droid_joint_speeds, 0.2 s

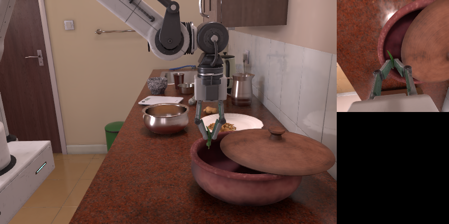R joints -5 27 130 0 90 -85, 643 57 157, -1 0 -100, 100 0 -1, 8. Torso joints 360. Base. Camera 577 -679 452, -5 95 -30, 100 4 -4

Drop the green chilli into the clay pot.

[0.00, 0.06, 0.11, 0.00, 0.00, 0.00, 0.94, 0.000, 0.000, 0.000, 0.00]
